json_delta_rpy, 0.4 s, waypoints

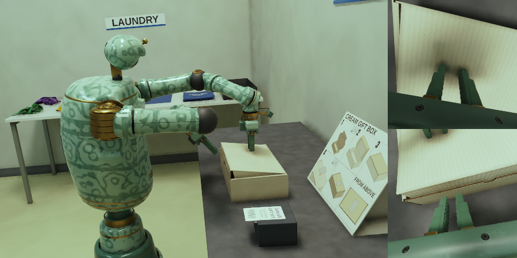R 411 73 119, 62 0 -79, 0 -100 0, 13. L 566 79 117, -1 -1 -100, 0 -100 1, 24. Base. Camera 347 -1405 638, -1 96 -27, 100 -1 -8

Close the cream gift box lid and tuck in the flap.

{"right": {"position": {"x": 0.0, "y": 0.0, "z": 0.1}, "rotation": {"roll": -0.2, "pitch": 0.1, "yaw": 0.2}}, "left": {"position": {"x": -0.5, "y": 0.8, "z": -5.2}, "rotation": {"roll": -0.1, "pitch": -0.3, "yaw": -0.3}}, "base": {"forward": 0.3, "left": 0.0, "turn_left": 0.0}}
